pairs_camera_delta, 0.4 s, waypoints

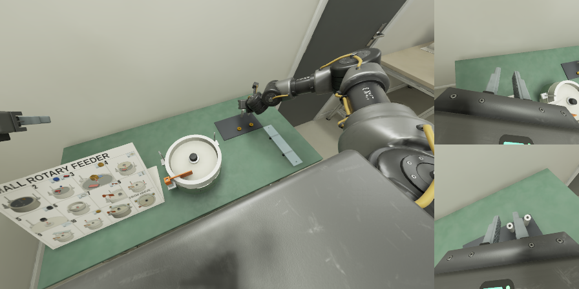R 156 -236 835, -11 -27 96, 99 -13 8, 27. L -517 -72 417, -1 -23 97, 100 -1 1, 27. Base. Camera 1475, 0 -56 -83

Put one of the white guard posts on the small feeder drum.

R: position x=+0 y=+23 z=+33 rotation rx=-0.1 ry=+0.0 rz=+0.0 | L: position x=+0 y=+0 z=+0
